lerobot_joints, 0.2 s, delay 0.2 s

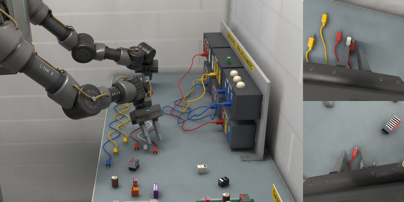R joints 38 -7 -51 58 -29 -103 139, 553 -62 52, 22 -50 -83, -91 -41 0, 37. L joints 36 18 -11 45 41 -69 42, 603 575 51, 8 57 -81, 99 -15 0, 23. Torso joints 931. Base. Camera 386 -1413 813, 11 91 -41, 99 -13 -2
{"right_j1.pos": 38.2, "right_j2.pos": -7.2, "right_j3.pos": -51.3, "right_j4.pos": 58.2, "right_j5.pos": -29.3, "right_j6.pos": -102.8, "right_j7.pos": 139.4, "right_grip.pos": 34, "left_j1.pos": 36.0, "left_j2.pos": 18.0, "left_j3.pos": -11.4, "left_j4.pos": 44.8, "left_j5.pos": 41.2, "left_j6.pos": -68.6, "left_j7.pos": 41.6, "left_grip.pos": 21, "t1.pos": 931.0, "forward.pos": 0.0, "left.pos": 0.0, "turn_left.pos": 0.0}

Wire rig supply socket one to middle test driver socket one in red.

{"right_j1.pos": 39.0, "right_j2.pos": -7.9, "right_j3.pos": -55.0, "right_j4.pos": 52.4, "right_j5.pos": -27.1, "right_j6.pos": -97.5, "right_j7.pos": 140.1, "right_grip.pos": 34, "left_j1.pos": 37.9, "left_j2.pos": 15.8, "left_j3.pos": -10.5, "left_j4.pos": 37.1, "left_j5.pos": 38.9, "left_j6.pos": -63.5, "left_j7.pos": 46.1, "left_grip.pos": 21, "t1.pos": 931.0, "forward.pos": -0.1, "left.pos": 0.0, "turn_left.pos": 0.0}
